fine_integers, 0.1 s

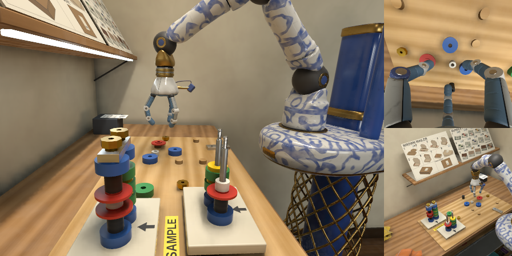R 528 -146 128, 0 0 -100, 64 76 0, 64, tips 0 -40 147, 35 20 146, -35 20 146. Base. Camera 713 600 300, -35 -91 -25, -94 35 4
52836,-14631,12766,-10772,-29478,-40,6436,0,-4006,14651,3451,2048,14617,-3493,2020,14607,0,0,0

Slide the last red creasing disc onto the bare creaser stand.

53075,-19187,10569,-11571,-29246,60,6429,0,-4056,14647,3456,2061,14610,-3503,2023,14600,-5,23,0
